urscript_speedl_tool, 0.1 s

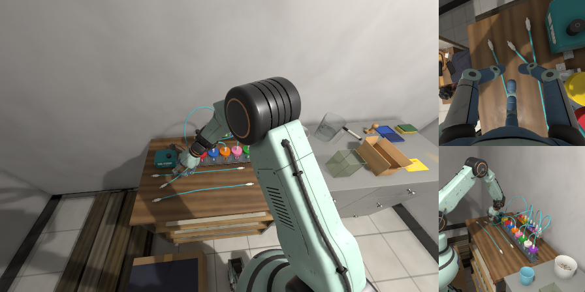R -194 633 374, -59 79 -15, 47 48 74, 27, tips 0 -21 147, 19 11 146, -19 11 146. Base. Head -6 50. Camera 1552, 0 77 64, 100 0 0

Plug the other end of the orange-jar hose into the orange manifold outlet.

speedl(in_tool([0.081, -0.008, 0.146, 0.48, -0.41, 0.88]), a=5)
rq_move(207)
set_thumb([0.000, 0.000, 0.000])
set_index([0.000, 0.000, 0.000])
set_middle([0.000, 0.000, 0.000])
set_base([0.000, 0.000, 0.00])
set_head([0.00, 0.00])
